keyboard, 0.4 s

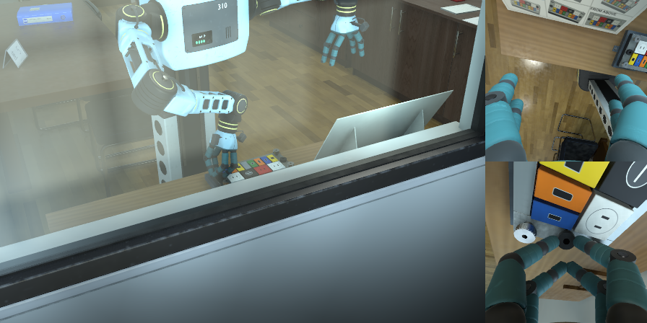R -103 901 1470, -25 93 -28, 74 -1 -68, 15, tips 19 -15 130, 19 16 130, -19 7 129, -19 -5 128. L 303 628 1722, 0 100 0, -81 0 -59, 112, tips 19 66 131, 19 -66 131, -19 -66 131, -19 66 131. Base. Camera 966, -1 51 86, 100 3 0

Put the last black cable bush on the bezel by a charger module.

R> a6 f5 s3 i5 e5 l13 x15
